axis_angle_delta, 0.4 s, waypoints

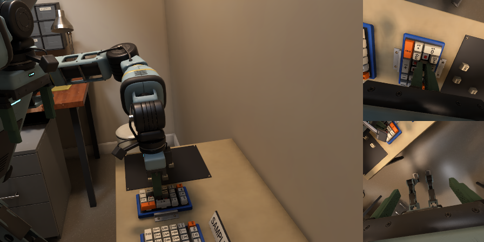R 350 -101 282, 0 0 -100, 0 -100 0, 110. L 555 37 40, 1 0 -100, -39 92 -1, 7. Base. Camera 802 -652 546, -22 89 -40, 98 21 -6

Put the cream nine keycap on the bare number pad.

right position: 0.1 0.0 0.0
left position: -0.4 3.7 1.0; rotation: -0.40 0.92 -0.01 5.4; gripper: 2.3
base: 0.0 0.0 0.0
